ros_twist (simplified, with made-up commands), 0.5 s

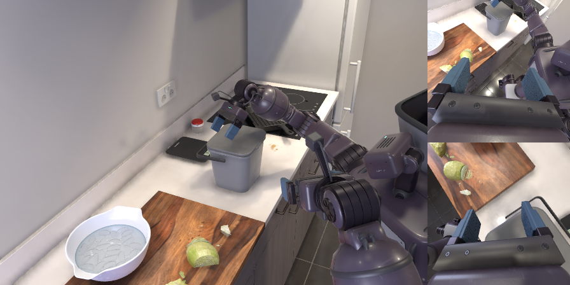R 454 -559 292, 64 24 -73, 32 -95 -4, 74. L 475 74 500, -13 -89 -43, -99 14 1, 94. Camera 833 623 981, -24 -83 -51, -95 31 -5

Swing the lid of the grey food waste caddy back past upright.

right_twist: {linear: {x: -0.125, y: -0.211, z: -0.014}, angular: {x: 0.04, y: -0.01, z: 0.35}}
right_gripper: {position: 0.074}
left_twist: {linear: {x: 0.000, y: 0.000, z: 0.000}, angular: {x: 0.00, y: 0.00, z: 0.00}}
left_gripper: {position: 0.094}
